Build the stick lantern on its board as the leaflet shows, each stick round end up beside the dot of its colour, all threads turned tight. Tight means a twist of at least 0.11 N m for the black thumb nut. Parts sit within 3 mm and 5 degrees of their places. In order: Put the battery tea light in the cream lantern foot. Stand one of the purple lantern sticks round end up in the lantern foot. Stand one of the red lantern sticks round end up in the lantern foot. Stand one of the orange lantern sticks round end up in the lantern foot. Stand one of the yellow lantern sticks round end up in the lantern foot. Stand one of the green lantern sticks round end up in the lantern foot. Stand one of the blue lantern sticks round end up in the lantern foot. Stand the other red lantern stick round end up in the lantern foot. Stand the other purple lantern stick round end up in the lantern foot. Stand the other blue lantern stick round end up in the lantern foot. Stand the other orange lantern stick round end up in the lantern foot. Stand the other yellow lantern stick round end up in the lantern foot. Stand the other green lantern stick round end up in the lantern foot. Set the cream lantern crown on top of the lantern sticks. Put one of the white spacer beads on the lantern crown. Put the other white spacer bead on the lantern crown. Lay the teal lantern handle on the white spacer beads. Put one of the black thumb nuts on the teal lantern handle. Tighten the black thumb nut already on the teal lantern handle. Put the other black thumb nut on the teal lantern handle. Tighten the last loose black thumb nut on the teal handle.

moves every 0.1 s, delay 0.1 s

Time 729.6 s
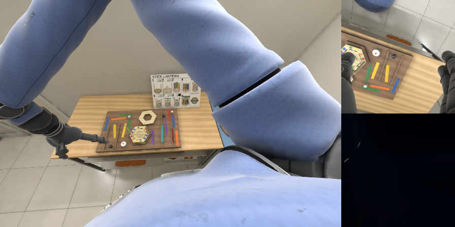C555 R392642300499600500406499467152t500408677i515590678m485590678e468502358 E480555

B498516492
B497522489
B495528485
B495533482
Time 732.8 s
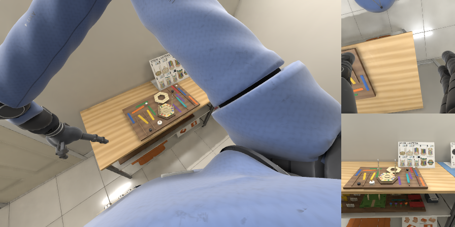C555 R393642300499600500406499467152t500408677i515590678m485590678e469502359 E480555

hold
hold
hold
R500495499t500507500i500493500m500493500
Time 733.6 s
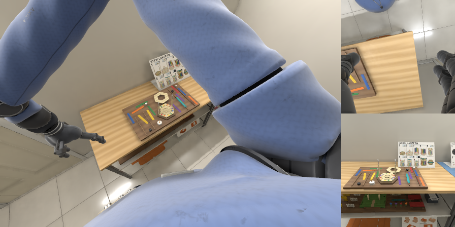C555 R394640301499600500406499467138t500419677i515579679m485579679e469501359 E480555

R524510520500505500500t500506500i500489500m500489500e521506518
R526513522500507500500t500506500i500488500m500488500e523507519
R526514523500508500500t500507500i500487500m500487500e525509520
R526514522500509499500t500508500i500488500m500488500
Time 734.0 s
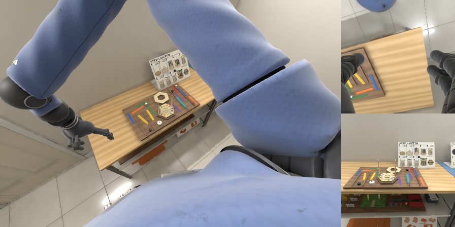C555 R403644309499600500403499474117t500427677i515566678m485566678e478503366 E480555

R526514522500510499500t500508500i500488500m500488500
R526515521500509500500t500508500i500488500m500488500
R526515522501509500500t500509500i500488500m500488500e525511517
R526515522501510499500t500510500i500488500m500488500e524509515
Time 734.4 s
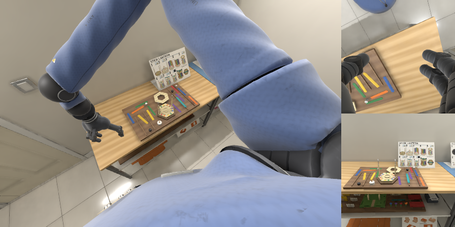C555 R414651319499600499401499488093t500436677i515552678m485552678e489508375 E480555

R526515521500510499500t500510500i500488500m500488500e526511515
R525515521500509500500t500510500i500488500m500488500e529512516
R525515522501509500500t500511500i500495500m500495500e528512515
R524515522501509500500t500512500i500495500m500495500e527513514
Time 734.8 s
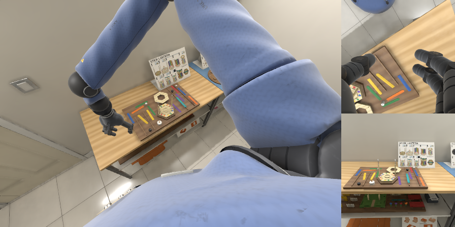C555 R426658330499600499400499502067t500448677i515537678m485537678e501512381 E480555

R525516521500509499500t500512500i500498500m500498500e526513512
R524516521500509499500t500501500i500499500m500499500
R525515522500510500500t500506499i500493499m500493499
R525515522501510500500t500504500i500499500m500499500
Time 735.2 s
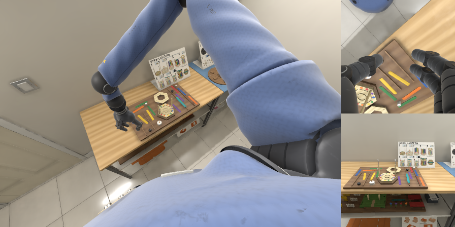C555 R437666340500600499401500516050t500461677i515534678m485534678e512518386 E480555

R526516522501509499500t500507499i500496499m500496499e527512509
R525516521500509499500t500515497i500491498m500491498e527511508
R524515521500509500500t500501500i500502500m500502500e531515508
R524516521501509500500t500498501e540529511
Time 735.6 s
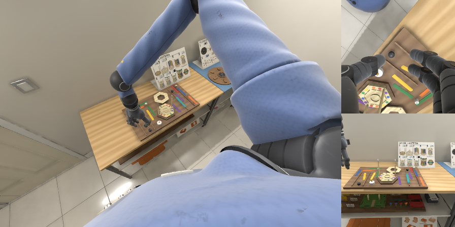C555 R448673350500600499405500531038t500468676i515529677m485529677e525523391 E480555

R524516521501510500500e542533510
R525517521501510500500e535524506
R525517521500509500500e533516504
R523517521500509500500e539526504
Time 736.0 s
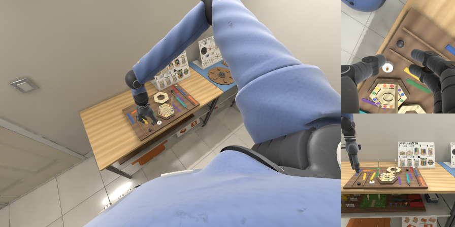C555 R459680360500600500410500544043t500466677i515532678m485532678e541534394 E480555

R522516520501508500500e538532502
R523517518501506499500
R519515516501505500500
R514512513
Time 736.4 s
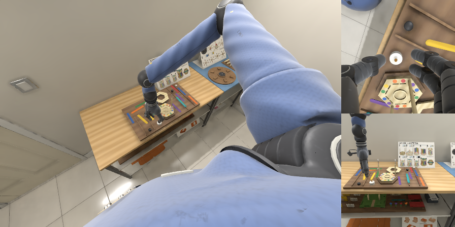C555 R470687369500600500416500555044t500466677i515532678m485532678e556543395 E480555

R511513509
R505512504
R501510500
hold
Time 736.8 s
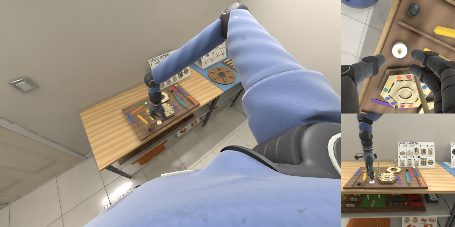C555 R474694374500600500418500557044t500466677i515532678m485532678e561547395 E480555

R499500499
hold
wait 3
R499498498
R499497498
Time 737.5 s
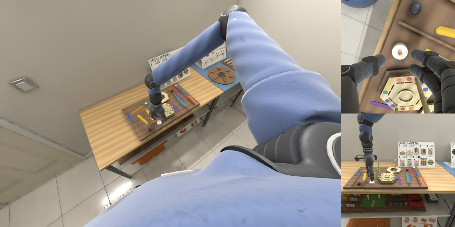C555 R474695374500600500418500557044t500466677i515532678m485532678e561548395 E480555

hold
hold
hold
R499509499
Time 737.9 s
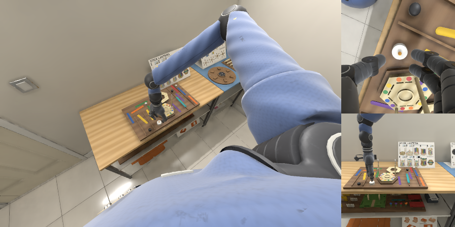C555 R474695374500600500418500557044t500466677i515532678m485532678e561548395 E480555

R498519500e495514500
R498523500e495516500
R499521499500500500500e497515500
R501517498
